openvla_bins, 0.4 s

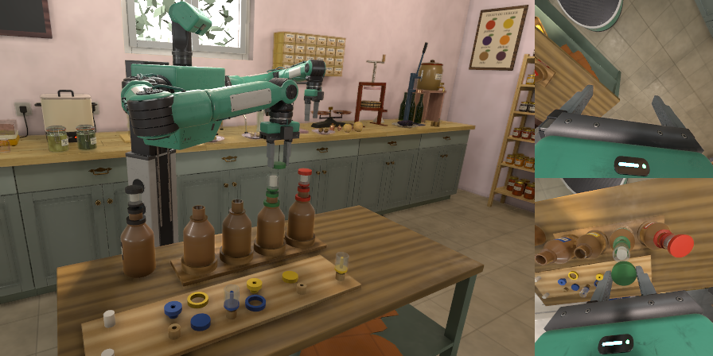R 33 -47 1049, -4 96 29, 85 -12 51, 44. L 197 -275 1572, -4 95 30, 41 -25 87, 110. Base. Camera 578, 4 -95 -30

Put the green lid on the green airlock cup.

121 132 141 128 128 128 79 128 128 128 128 128 128 255 128 128 128
